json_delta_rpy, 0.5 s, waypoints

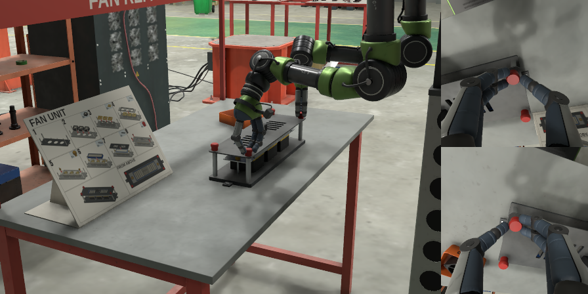R 401 -216 118, -1 0 -100, -34 94 0, 17, tips 0 -18 145, 12 16 146, -12 16 146. L 401 218 118, 0 0 -100, 35 94 0, 17, tips 0 17 145, 12 -16 146, -12 -17 147. Base. Camera -261 1616 647, 45 -83 -32, -88 -47 -1

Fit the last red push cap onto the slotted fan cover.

{"right": {"position": {"x": -0.2, "y": -0.2, "z": 27.0}, "rotation": {"roll": 0.0, "pitch": -0.1, "yaw": 0.0}, "grip": 0.32, "thumb": {"thumb_x": 0.0, "thumb_y": -12.3, "thumb_z": 0.1}, "index": {"index_x": 0.0, "index_y": 12.7, "index_z": 0.1}, "middle": {"middle_x": 0.0, "middle_y": 11.4, "middle_z": -0.1}}, "left": {"position": {"x": -0.3, "y": -0.2, "z": 27.4}, "rotation": {"roll": 0.0, "pitch": -0.1, "yaw": 0.0}, "grip": 0.32, "thumb": {"thumb_x": 0.0, "thumb_y": 11.8, "thumb_z": -0.3}, "index": {"index_x": 0.0, "index_y": -12.6, "index_z": 0.3}, "middle": {"middle_x": 0.0, "middle_y": -11.4, "middle_z": -0.6}}, "base": {"forward": 0.2, "left": 0.0, "turn_left": 0.0}}
